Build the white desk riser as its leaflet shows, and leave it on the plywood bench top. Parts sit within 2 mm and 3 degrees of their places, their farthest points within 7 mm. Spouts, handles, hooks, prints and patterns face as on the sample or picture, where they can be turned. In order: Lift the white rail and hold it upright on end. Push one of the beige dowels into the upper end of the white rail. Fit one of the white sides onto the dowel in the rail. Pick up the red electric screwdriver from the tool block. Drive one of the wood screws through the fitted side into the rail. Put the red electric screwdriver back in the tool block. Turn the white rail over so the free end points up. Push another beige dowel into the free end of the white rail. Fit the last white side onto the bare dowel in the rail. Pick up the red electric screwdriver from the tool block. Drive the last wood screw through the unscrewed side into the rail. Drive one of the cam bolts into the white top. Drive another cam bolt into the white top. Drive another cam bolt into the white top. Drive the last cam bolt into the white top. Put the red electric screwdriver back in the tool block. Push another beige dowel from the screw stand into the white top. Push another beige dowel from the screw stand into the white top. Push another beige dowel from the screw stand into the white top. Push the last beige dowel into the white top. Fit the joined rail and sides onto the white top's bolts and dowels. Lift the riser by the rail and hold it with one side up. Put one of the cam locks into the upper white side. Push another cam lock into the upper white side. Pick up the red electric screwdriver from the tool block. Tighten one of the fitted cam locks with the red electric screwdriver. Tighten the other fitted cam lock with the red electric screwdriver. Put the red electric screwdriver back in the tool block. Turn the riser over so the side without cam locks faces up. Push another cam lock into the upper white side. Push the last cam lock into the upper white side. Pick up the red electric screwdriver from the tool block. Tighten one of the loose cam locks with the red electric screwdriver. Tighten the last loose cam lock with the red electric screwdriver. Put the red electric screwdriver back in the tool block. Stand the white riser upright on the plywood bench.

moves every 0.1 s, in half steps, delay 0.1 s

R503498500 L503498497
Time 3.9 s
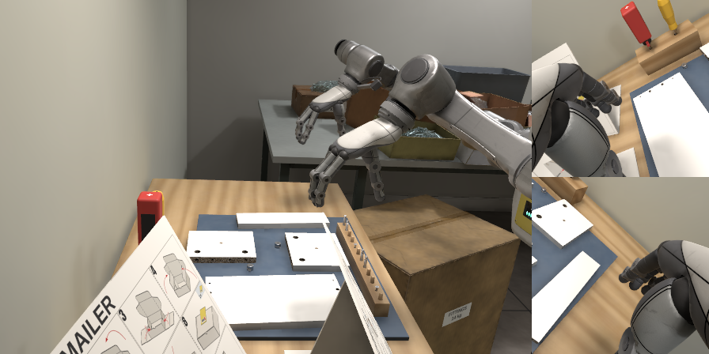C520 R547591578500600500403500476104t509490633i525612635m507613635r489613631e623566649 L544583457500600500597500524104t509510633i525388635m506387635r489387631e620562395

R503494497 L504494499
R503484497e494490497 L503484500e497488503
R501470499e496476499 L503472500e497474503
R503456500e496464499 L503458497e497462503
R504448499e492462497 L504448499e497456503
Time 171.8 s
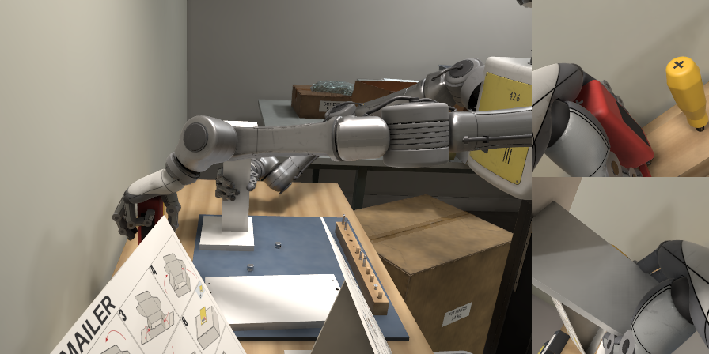C520 R493610524527504404404501473022t515528631i525571632m506560632r489569629e571591633 L453611464498600507600502499053t513484635i526414636m507415636r490457571e566549439

Rt493538485 Li500505500m500506500
Rt493538485 Lt501496500i500506500m500506500
Rt493538485 Lt501496500i500506500m500506500
Rt493538485m500495499 Lt501495500i500506500m500506500
Rt493538485 Lt500500499i499501500m500502499
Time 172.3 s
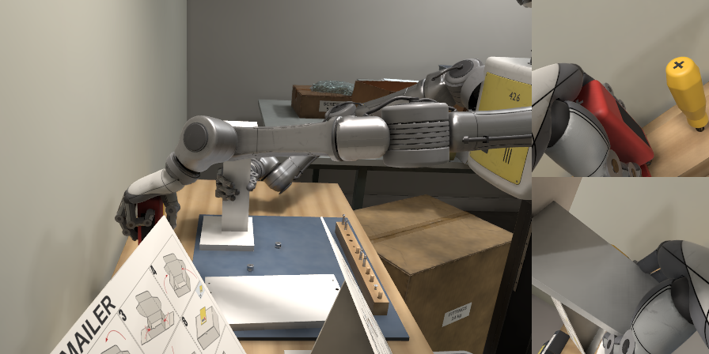C520 R493610524527504404404501473022t515528631i525571632m506560633r489569629e571591633 L453611464498600507600502499040t514478634i526422636m507423636r490457571e566549439

Rt493538485 Lt501483496i498509498m500510496r500500498
Rt493538485m500494498 Lt503465488i498518494m499519492r500500497
Rt493538485 Lt505453480i497526491m499525489r500500497
Rt493538485 Lt505454481r500500497
Rt493538485 Lt505454480i497526492m499526489r500500497
Rt493538485 Lt505454480r500500497
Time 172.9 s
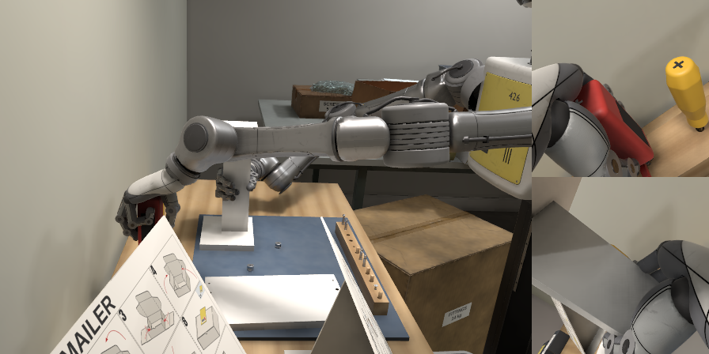C520 R493610524527504404404501473022t515528631i525571632m507561633r489569629e571591633 L453611464498600507600502499035t514475633i525424635m506424635r490456567e566549439

Rt493538485 Lt505454480r500500497
Rt493538485 L504498499t505454480r500499497
Rt493538485 L504492499t505454480r500499497
Rt493538485 L504480499t504454480r500499497
Rt493538485 L504460499t504454480
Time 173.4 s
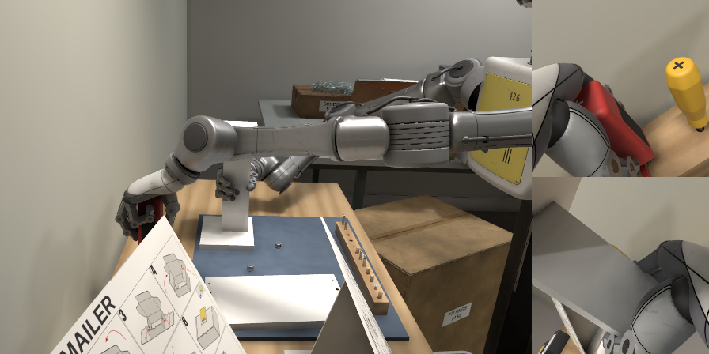C520 R493610524527504404404501473022t515528631i525571632m507561633r489569629e571591633 L453610464498600507600502499035t514476634i525424635m505424635r490455562e566548439

Rt493538485 L506442500t504454480r499499499
Rt493538485 L506432500t504454480r499498499
Rt493538485 L506426500500502500500t504454480
Rt493538485 L514430500500506500500t504454480e501464499
Rt493538485 L525436500500510500500t504454480e510462482
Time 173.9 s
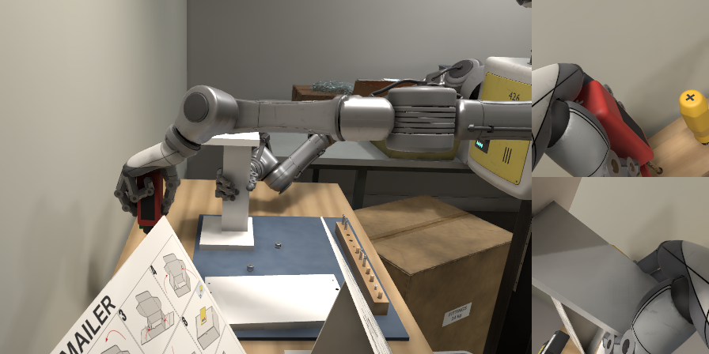C520 R493610524527504404404501473022t515528631i525571632m507561633r489569629e571591633 L454595465498600508600502497035t514476634i525424635m505424635r489453560e567540437

Rt493538485 L545456498500520500500t503454480e521474455
Rt493538485 L564474500500530500500t503454480e532484436
Rt493538485 L576492499501536499500t503454480e538490430
Rt493538485 L582498502501540499500t503454480
Rt493538485 L582500502501540499500t503454480
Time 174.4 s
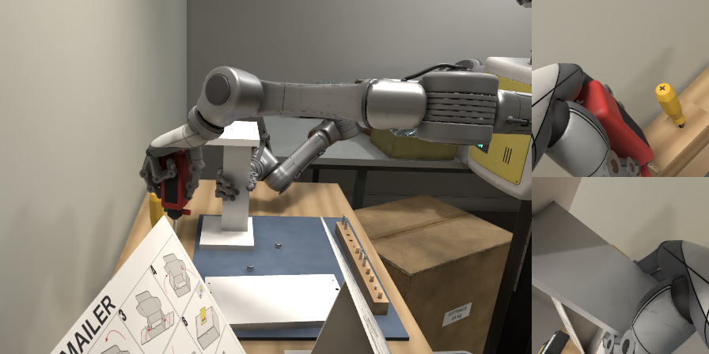C520 R493610524527504404404501473022t515528631i525571632m507561633r489569629e571591633 L469589465500600508596503472035t514476634i525424635m505424635r489453560e576534419

Rt493538485 L583500503500540497500t503454480
Rt493538485 L585500502500542497500t502454480
Rt493538485 L582500502501542499500t502454480
Rt493538485 L582500502501540499500t502454480e532508461
Rt493538485 L582500502500540497500t502454480e533504465
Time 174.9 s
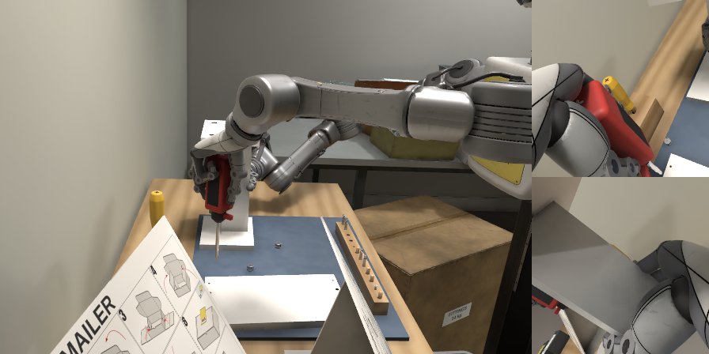C520 R493610524527504404404501473022t515528631i525571632m507561633r489569629e571591633 L488590465502600507582502442035t514476634i525424635m505424635r489453560e585535408

Rt493538485 L583500503500542497500t502454480m501525489e527506471
Rt493538485 L583500503500542497500t502454480e529506472
Rt493538485 L582502502500540497500t501454480e526508475
Rt493538485 L582502502500540497500t501454480e523510478
Rt493538485 L582500504500540497500t501454480e520512481
